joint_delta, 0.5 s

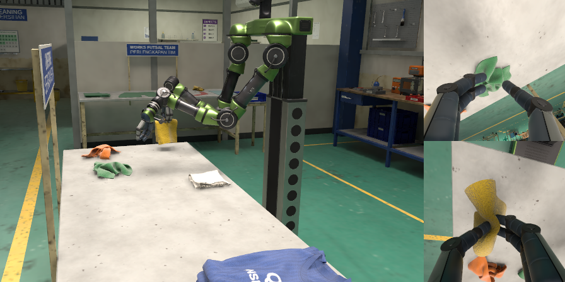R joints 22 9 120 -27 -103 -139, 460 -417 979, 1 8 -100, -26 96 8, 4, tips 0 -14 144, 12 8 146, -12 7 146. L joints -27 30 83 -49 -82 -104, 697 20 987, 38 0 -93, 60 76 24, 27, tips 0 22 146, 12 -22 146, -12 -22 147. Torso joints 646. Base. Camera 1031 1957 1441, -33 -91 -23, -94 34 1

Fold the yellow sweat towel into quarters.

R511520459490594453496t500523488i500481491m500481491 L500500500500500500499t500500500i500500500m500500500 B500500500
